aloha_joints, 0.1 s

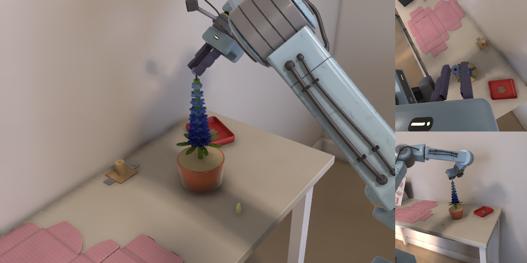R joints -9 45 -64 83 35 133 8, 618 -112 306, 33 70 -64, 91 -41 1, 21. Torso joints 430. Camera 64 521 665, 56 -64 -53, -77 -64 -4
[-0.157, 0.794, -1.122, 1.457, 0.602, 2.320, 0.140, 0.28, 0.430]

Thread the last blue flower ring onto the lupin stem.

[-0.158, 0.806, -1.117, 1.478, 0.618, 2.303, 0.126, 0.21, 0.430]
